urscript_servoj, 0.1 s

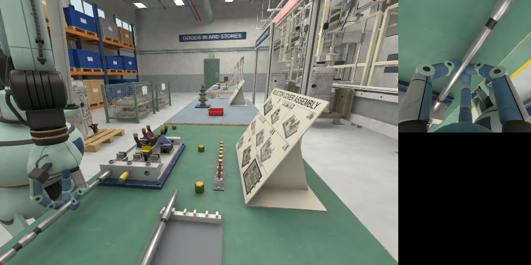R joints 37 34 126 7 15 136, 291 -247 847, -1 -3 -100, -100 -1 1, 8, tips 0 -18 146, 5 7 141, -5 7 141. Torso joints 305. Base. Camera 646 -556 1120, -14 95 -29, 99 14 -2
servoj([0.6525, 0.5972, 2.1990, 0.1149, 0.2634, 2.3746])
rq_move(241)
set_thumb([0.000, -0.018, 0.146])
set_index([0.005, 0.007, 0.141])
set_middle([-0.005, 0.007, 0.141])
set_torso([0.305])
set_base([0.000, 0.000, 0.0000])

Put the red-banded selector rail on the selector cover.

servoj([0.6428, 0.5878, 2.2108, 0.1158, 0.2600, 2.3840])
rq_move(248)
set_thumb([0.000, 0.006, 0.133])
set_index([-0.010, -0.006, 0.129])
set_middle([0.010, -0.006, 0.129])
set_base([0.000, 0.000, 0.0001])
